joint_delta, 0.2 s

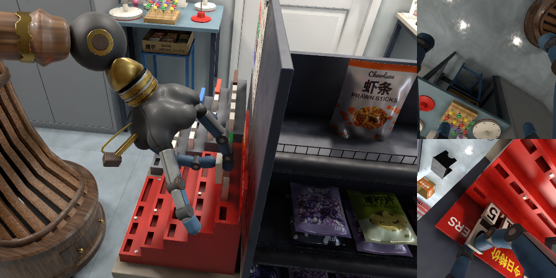R joints 49 90 -100 86 70 -48 -54, 927 -303 250, 59 12 -80, -19 98 1, 195, tips 0 -142 158, -10 1 161, 0 140 160, -31 0 185. L joints -9 100 79 117 -104 -95 -20, 426 612 402, 0 0 -100, 0 -100 0, 195, tips 0 110 179, 110 0 179, 0 -110 179, -110 0 179. Torso joints 379. Camera 1040 -727 665, -21 75 -62, 96 29 4

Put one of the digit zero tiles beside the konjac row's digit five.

R505489499453526520441500t500500500i498500498m500500500r504499499 L500501498499499499501500
